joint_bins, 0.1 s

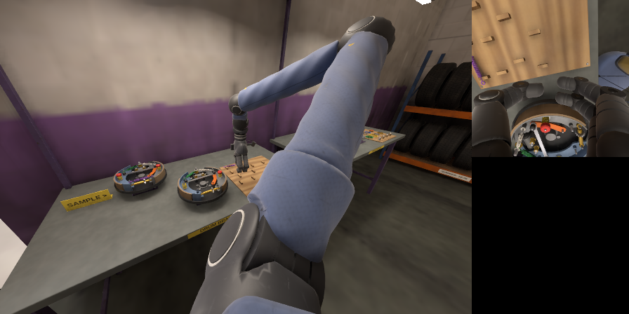R joints 35 135 -60 117 -60 24 -30, 235 -831 119, 0 0 -100, -48 88 0, 20, tips 0 -22 158, 15 20 160, -15 20 160. Torso joints 599. Base. Head -76 27. Camera 72 -98 577, 22 -86 -46, -97 -24 0

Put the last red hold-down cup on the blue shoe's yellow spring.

132 132 116 126 133 127 115 34 128 128 128 128 128 128 128 128 128 128 128 128 128 128 128
